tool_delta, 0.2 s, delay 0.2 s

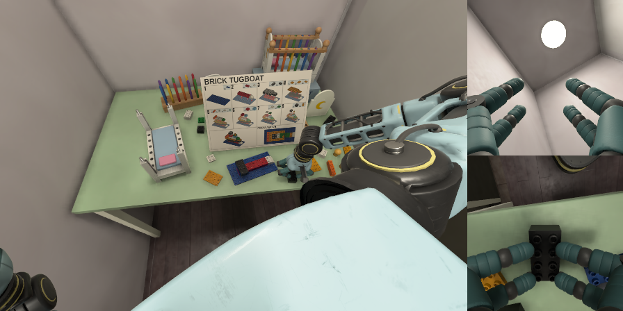R 233 647 326, 0 100 0, -100 0 2, 19, tips 19 -18 109, 19 18 109, -19 18 109, -19 -18 109. L -315 169 9, 15 -95 27, 81 27 52, 46, tips 19 31 131, 19 -31 131, -19 -31 131, -19 31 131. Base. Head -34 57. Camera 659, 0 84 54, 100 0 0

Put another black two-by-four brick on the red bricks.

R500500500500500500495i500498500m500498500r500502500 L500500500500500500501t500501499i500500500m500500500r500500500 B500500500
